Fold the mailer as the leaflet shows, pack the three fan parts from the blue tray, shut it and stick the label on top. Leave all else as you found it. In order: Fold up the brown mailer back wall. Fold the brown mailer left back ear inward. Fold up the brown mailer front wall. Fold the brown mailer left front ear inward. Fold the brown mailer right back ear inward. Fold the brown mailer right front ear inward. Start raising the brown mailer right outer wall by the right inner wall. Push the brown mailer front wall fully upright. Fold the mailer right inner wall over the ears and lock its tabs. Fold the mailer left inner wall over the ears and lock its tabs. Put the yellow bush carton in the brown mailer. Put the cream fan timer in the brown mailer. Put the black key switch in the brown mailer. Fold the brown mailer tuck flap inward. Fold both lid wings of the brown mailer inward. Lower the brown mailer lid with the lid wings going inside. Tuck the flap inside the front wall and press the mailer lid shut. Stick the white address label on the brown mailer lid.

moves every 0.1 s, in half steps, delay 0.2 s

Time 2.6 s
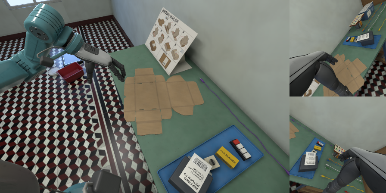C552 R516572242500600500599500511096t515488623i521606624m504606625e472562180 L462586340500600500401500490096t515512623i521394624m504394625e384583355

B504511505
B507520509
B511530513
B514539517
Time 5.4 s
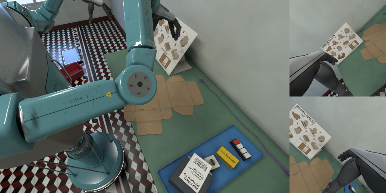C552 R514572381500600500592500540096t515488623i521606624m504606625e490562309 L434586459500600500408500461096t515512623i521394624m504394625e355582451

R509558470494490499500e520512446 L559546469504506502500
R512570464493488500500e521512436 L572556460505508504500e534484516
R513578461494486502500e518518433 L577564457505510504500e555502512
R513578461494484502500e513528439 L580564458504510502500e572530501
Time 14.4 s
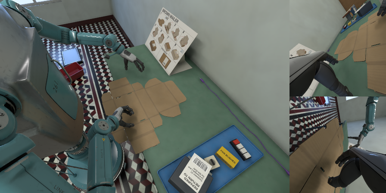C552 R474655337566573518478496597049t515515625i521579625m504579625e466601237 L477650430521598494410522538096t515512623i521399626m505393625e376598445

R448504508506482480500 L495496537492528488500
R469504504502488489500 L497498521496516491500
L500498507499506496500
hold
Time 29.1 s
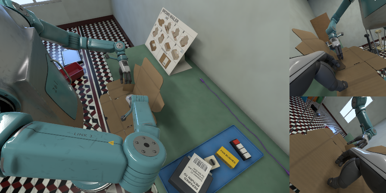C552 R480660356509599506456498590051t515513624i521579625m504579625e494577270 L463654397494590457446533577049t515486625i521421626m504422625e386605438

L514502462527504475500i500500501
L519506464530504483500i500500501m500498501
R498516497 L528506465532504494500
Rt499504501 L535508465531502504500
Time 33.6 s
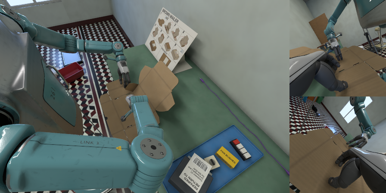C552 R480660356509599507456498590048t514516624i521579625m504579625e498579269 L462654397493589455446534577050t515486625i521420626m504421626e388604428

R501502502t501502500
Rt501501500 Le500518481
Ri500501500 Le501532466
Rt500498500i499500500 Le503534457
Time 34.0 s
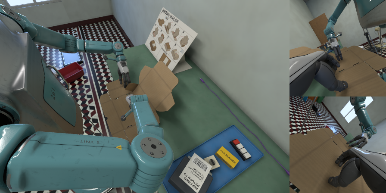C552 R480660356509599506456499590047t515517625i522579625m504579625e498579270 L462654397493589455446534577050t515486625i521420626m504421626e388605427

R498502497 L500500500e506532458
Le509530456
R499502498t501497500 Le512528456
Le515524454
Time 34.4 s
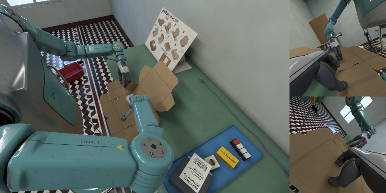C552 R480660356509599507456498590048t514516624i521580625m504579625e498579270 L462654397493589455446534577050t515486625i521420626m504421626e389612418

Rt501497500 Le516520459
Rt501497500
hold
hold
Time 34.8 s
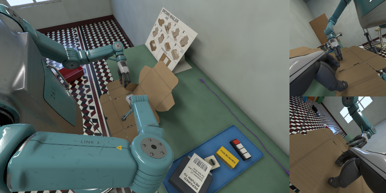C552 R480660356509599507456498590049t515515624i521580625m504579625e498579270 L462654397493589455446534577050t515486625i521420626m504421626e392616411

L487498492511502491500
L475494483520504482500
L464490478525506476500
L463488476526506474500
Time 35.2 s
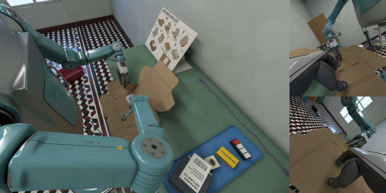C552 R480660356509599507456498590050t515514624i521580625m504579625e498579270 L460654396498592462449532580050t515486625i521420626m504421626e386618410

L462490475527508473500
L462492475529508474500
L462492475529506474500e431506478
L462492475526506474500e431504475
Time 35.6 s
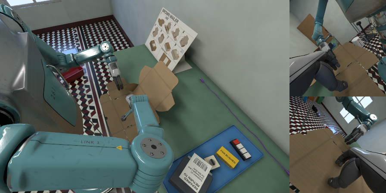C552 R480660356509599507456498590050t515514624i521580625m504579625e498579270 L453652391514597481458524588050t515486625i521420626m504421626e371620407

L460494471524508475500e429500475
Rt501499501 L458498465523510473500e425496473
L453502450516512473500e419492464
L447508434510514475500e417486456
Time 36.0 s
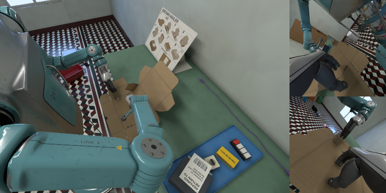C552 R480660356509599507456498590050t515514624i521580625m504579625e498579270 L445650386532595497466514593050t515486625i521420626m504421626e356620402

L443514420504518473500e415480450
Rt501499500 L439518411500520474500e415474450
L437518407498520475500e420468454
L440520408498520475500e429464458
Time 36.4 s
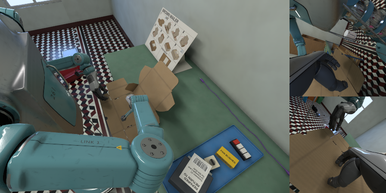C552 R480660356509599506456498590050t515514625i521580625m504579625e498579270 L433653368551586496483515597050t515486625i521420626m504421626e339616392

Rt501499499 L454530415499516477500
L472544428500512478500
L497564444501506483500
L515578457500502486500e520518472
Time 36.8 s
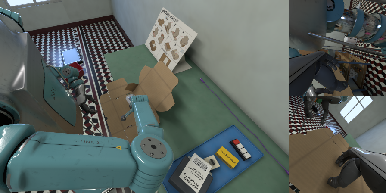C552 R480660356509599506456498590050t515514624i521580625m504579625e498579270 L425658352563577490494517598050t515486625i521420626m504421626e327610384

L528582465500500486500e532526472
L532574472500498486500e537528476
L544548491500498486500e542526487
Rt501500501 L555520507500498488500
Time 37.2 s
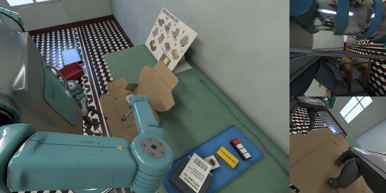C552 R480660356509599507456498590050t515514624i521579625m504579625e498579269 L430674345571570490496517598050t515486625i521420626m504421626e333615378

L556504516501498490500
L549502516501498490500
L530500509
hold
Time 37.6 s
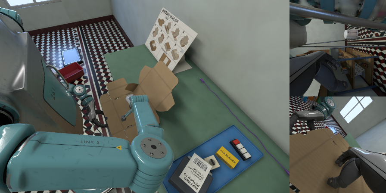C552 R480660356509599506456498590050t516514625i521579625m504579625e498579270 L442677347577563492496517598050t515486625i521420626m504421626e341619378

L500500500
hold
hold
Rt500501500
hold
L498498501
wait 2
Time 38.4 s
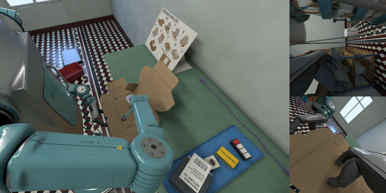C552 R480660356509599506456498590050t516514625i521579625m504579625e498579270 L443677347577563492496517598050t515486625i521420626m504421626e342620379

Rt499501499
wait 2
Le500500514
Rt500501500 Le505500544
L500500500e509496568
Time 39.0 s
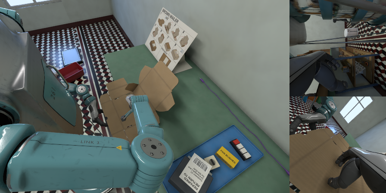C552 R480660356509599507456498590050t515514624i521579625m504579625e498579269 L443677347577563492496517598050t515486625i521420626m504421626e342620380

Le515494574
Rt500501501 Le520492571
Le523492568
Le527490564
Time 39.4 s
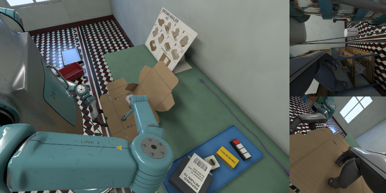C552 R480660356509599507456498590050t515514624i521579625m504579625e498579269 L443676347577563492496517598050t515486625i521420626m504421626e345619394

R500508500 L498494501
R500516500 L498484501499500503500
R499518498t500501500 L497466499501498504500
R501518497500500500500 L497452499502494506500
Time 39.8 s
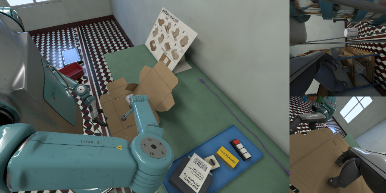C552 R480660356509599507456498590051t515513625i521579625m504579625e498579270 L442675347577564492496517598050t515486625i521420626m504421626e348617402

L499446498502488511500
L503444498504482514500
Rt500503500 L510444501505476516500
L518444505505472516500m500500499
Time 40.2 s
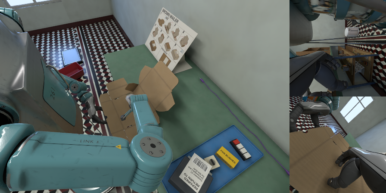C552 R480660356510599506456499590051t515513625i521579625m504579625e498579270 L441665347572569499487515598050t516486625i521420626m504421626e341616396

Rt500503500 L527448509505470518500t498500499
L536454512508470519500e523518407
Rt500504500 L543462515510474515500m499498500e541522438
Ri501500500 L550470518512482511500t500500501e555524471
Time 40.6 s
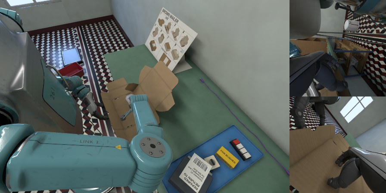C552 R480660356510599506456499590051t515513624i521579625m504579625e498579270 L445655349562577515467508594050t515486624i521420626m505422625e340619376

L555482522510488505500t500500501m498499501e560524501
L556494523508492502500e562522522
L550506522e556518538
Rt501504500 L546514520e548512545
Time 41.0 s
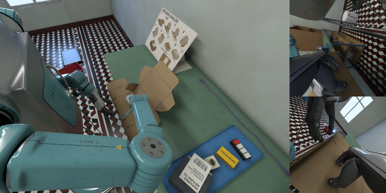C552 R480660356510599506456499590051t515514624i521580625m504579625e498579270 L455651354555579527457498590051t515486625i521420626m504421625e351623375

L537518517m498499500e536506536
L525518512
L515510509
Rt501504500 L510506505m499498501
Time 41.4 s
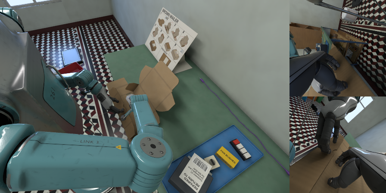C552 R480660356510599506456499590051t515514624i521580625m504579625e498579270 L460654356555579527457499590050t515486625i521420626m504421624e358625382

Ri500499500 L497498499
Rt502504500i500498501 L483490492m499498502
L465486482500502500500
L451490477496504501500
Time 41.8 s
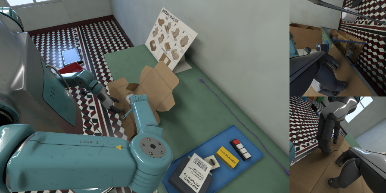C552 R480660356510599506456499590051t514514624i521580625m504579625e498579270 L459653356555579527457499590050t515486625i521420626m503421625e356625381

L444500484491502508500
Rt503505500 L446508497489500517500
Ri501499500 L449512509487498528500m501500500e479492511
L450516516486498533500e490496514
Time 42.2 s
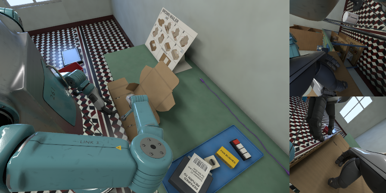C552 R480660356509599507456498590050t514514624i521579626m504579625e498579270 L448652353551583523458501591051t515486625i521420626m503419626e348622382

L451518520485498536500m501501500e495498518
Rt503505500i500499499 L451516524487498535500
L451512542490504525500m500501499
Rt504505500 L450510563494512513500
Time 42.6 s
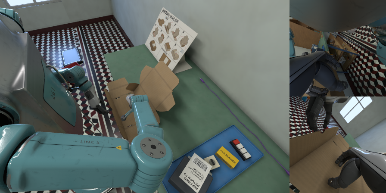C552 R480660356510599507456498590050t514514624i521579625m504579625e498579270 L435656357528595513457500590051t515486625i521420626m504420626e346621386

L452508584500518500500
L454504594502522492500e451438594
L460500586503522491500e456438579
L471500569505518492500
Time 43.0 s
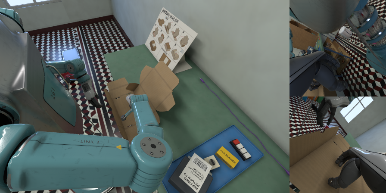C552 R480660356510599506456499590050t514514624i521579625m504579625e498579270 L425657374530595509470501595050t515486625i521420626m504421625e338612404

L483500540502510496500
hold
Ri500499501 L501500502
Rt505505501
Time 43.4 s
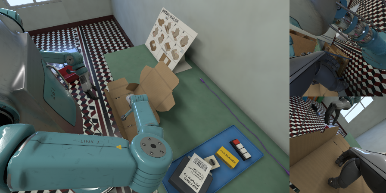C552 R480660356510599506456499590050t514514624i521579625m504579625e498579270 L422657381533594508476500597050t515486625i521420626m504421625e334604412

hold
hold
R505506482501502502500t505505500 L506504506502492492500
R511498466 L512506511502484482500
R518500455i499500500 L514506515504480476500
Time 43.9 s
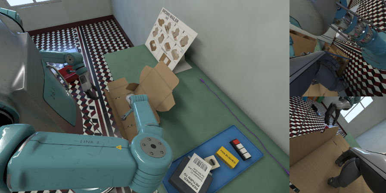C552 R480660356510599506456499590049t515515625i521579626m504579625e498579269 L422657381533594509475500597050t515486625i521420626m504421625e333604411

R521508455501502502500t501498500i500501500 L515506519505478475500
R515514471t497496499 L521504525502480477500
R507520486t496493500 L529502534495486482500
Rt496490500 L541498538483492489500e522504526
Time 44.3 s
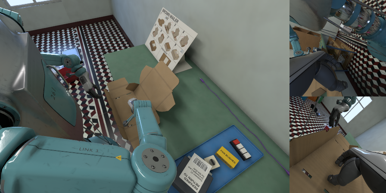C552 R484660348509599507457497590042t519522624i521579626m504579625e498577262 L426658386548586517460504592050t515486625i521420626m504421625e327603405

R503518493t496489501 L551494538475498495500e541510540
Rt495487501 L556492528467502497500e551516538
Rt495487501i500501499 L558490515464502500500
Rt494485501 L557490499468506509500
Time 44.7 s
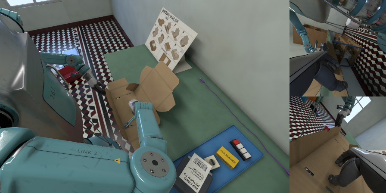C552 R484660348509599507457497590043t518521623i521579626m504579625e498577262 L434657392552585508458518589050t515486625i521420626m504421625e334604412

Rt495486501 L555490486473508520500
Rt497487501 L551492476478510529500
Rt499490501i500500501 L545494473483512533500
Rt501492501 L538496470490512535500m500498501
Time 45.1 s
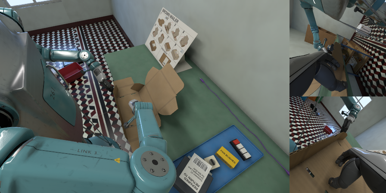C552 R484660348509599506457498590051t512513624i521580625m504579625e498577262 L445655390544589486459533585050t515486625i521420626m504422625e349610417

Rt503502500i500499500m500499500 L531498468495512537500
Rt504510500i500496500m500498500 L525502462504508536500
Rt504517498i500492499m500496499 L519506459513506535500
Rt504519498i500489499m500495499 L510510457519504528500
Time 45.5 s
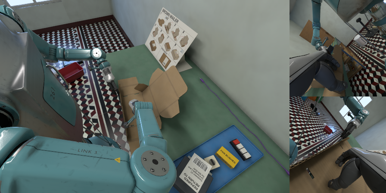C552 R484660348509599506457498590053t511511624i521579625m504579625e498577262 L451655384519596478459529587050t515486625i521420626m504421625e367613420

Rt504516498i500491499m500497499 L505510456520502523500m499497500
Rt504510499i500497500m500500501 L495508460517500515500
Rt503503500i500501500m500502501 L489506469511498510500
Rt503500501i500503501m500503501 L491504482
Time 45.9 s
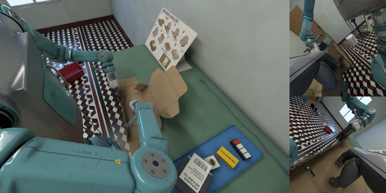C552 R485660347509599507457498590038t513520623i521573625m504575624e498577262 L452656374499600491457508590051t515486625i521420626m504420626e376614418

Rt502498501i500504501
Rt502497501m500502500
Rt502496501i500505501 Lm500501500
Rt502495501m500501500 L502500499502500499500
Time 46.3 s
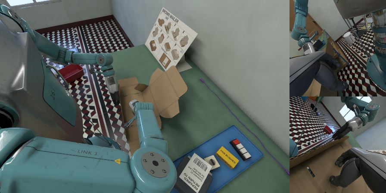C552 R485660347509599507457498590039t513521623i521572625m504577625e498577262 L450657372497600493457505590051t515486625i521420626m504419626e376615417

Ri501506501
Rm500501500
Rt502495501 L501502502m500501500
Re492518495
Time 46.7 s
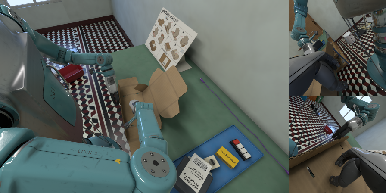C552 R485660348509599507457498590040t514520624i521573625m504579625e498577262 L450657372498600493457505590051t515486625i521420626m504420626e376615417

Re482540483
Ri500505500e472558475
Re466564474
Re461564477
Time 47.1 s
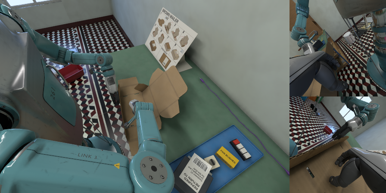C552 R485660348509599507457498590042t514520624i521575625m504579625e496583259 L450657372498600493457505590050t515486625i521420626m504421626e376615417

Rt502495501e458564480 Lm500500499
Re454562485
Re452562488
Re448560493
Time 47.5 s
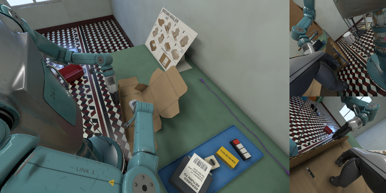C552 R485660348509599507457498590043t513520624i521578625m504579625e488595255 L450657372498600493457505590050t515486625i521420626m504421625e376615417

Re446560497
Re442558502
Re439558506 Lm500499501
Re437554513
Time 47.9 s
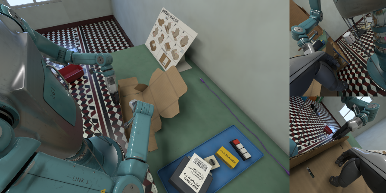C552 R485660348509599507457498590044t513520624i521578625m504579625e478606255 L450657372498600493457505590050t515486625i521420626m504421625e376615417

Re433552518
R499518496501500502500e432548523
Re430546529
Re429540537
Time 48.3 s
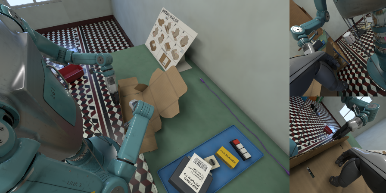C552 R485660348509599507457498590044t513520624i521578625m504579625e466616259 L450657372498600493457505590051t515486625i521420626m504420626e376615417

Rt503494501i500501500e443528530 L503500501
R498518494t503493501 Lm500501500
Rt503492501
Rt504491501
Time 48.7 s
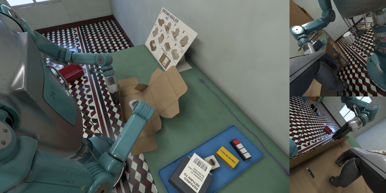C552 R484660348510599507457498590045t513519624i521579625m504579625e457621264 L450657372498600493457505590051t515486625i521420626m504420626e376615417

Rt505490501
Rt505489501
Rt506486501i500502500m500502500 L511500498500500500500
Rt506485501i500503501 L526498493499500496500
Rt507484501m500502500 L542496487502500492500
Rt507484501i500501500 L551496483504498488500m499499499
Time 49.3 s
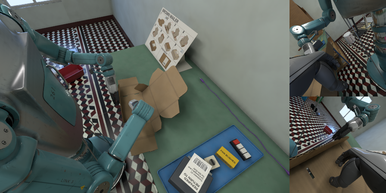C552 R484660348510599507457498590048t513518624i521581625m504580625e456621264 L453657371499600493457506590050t515486625i521420626m505422626e378615416

R502512492t508486500 L551498483507498488500
R500496493 L543500486506498491500m498496500
R503482479502504506500t503503500i500499500m500499500 L532500491505500492500
R516472451505510511500t498517500i500493500m500496500 L513500494502500496500m499496501
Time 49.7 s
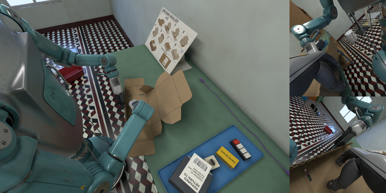C552 R485660347509599506457498590064t519502624i521581625m504581625e457621264 L462656369507600497457506590050t515486625i521420626m504423624e384616413

R526476419508516519500t497527498i500487499m500493499 L503500498m501500501
R533486397510518522500t497501500i500502500m500501500e488492427 L505502497m501501500
R542490392510520522500t498496500i500506500m500503500e487490429 L524504494503500498500
R547494393507520522500t499491501i500509501m500505501e493484438 L556506487508500497500
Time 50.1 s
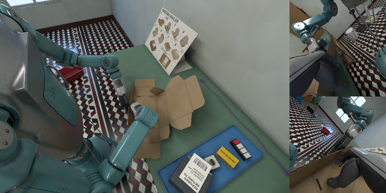C552 R489655332499599511466489594038t516521624i521573625m504577625e456620252 L465656368508600498457505590051t515486625i521420626m504420626e386617413

R554496400500520519500t500497500 L566514488508500497500
R568498413495520518500i500501500m500501500 L542526492
R580500443490516514500 L513532498
R591502489488508510500 L501520502
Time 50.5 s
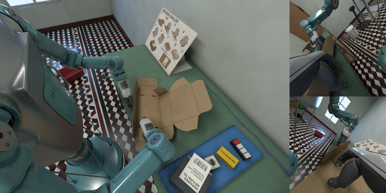C552 R500654312487598514482484597054t515513625i521581626m504581626e457616242 L475659366510599502457502590051t515486625i521420626m504421625e395616408

R595506529488504510500 L498512501
R589510552487502513500 L498512501500500500500
R562512562489504519500 Lt501499499
R522516567490508528500
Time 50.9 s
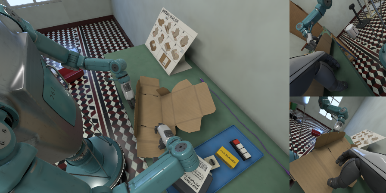C552 R516655313480598508488490599054t515512624i521581625m504581625e473610254 L475661366510599503457502590051t515487625i521420626m504421625e395617408

R495520565492510532500
R487518561492510529500
R489514545495508522500 Lt501498500
R495508522498506511500
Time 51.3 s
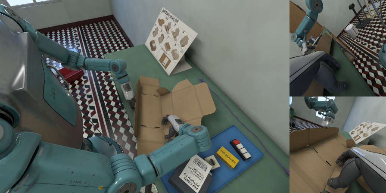C552 R519658328458591502495495600054t515512624i521581625m504581625e482604271 L475661366511599503457502590052t515487624i521420626m504421625e395617408

Li500501499
Lt501497501
hold
Rt500502500i500498500m500498500 L497510502
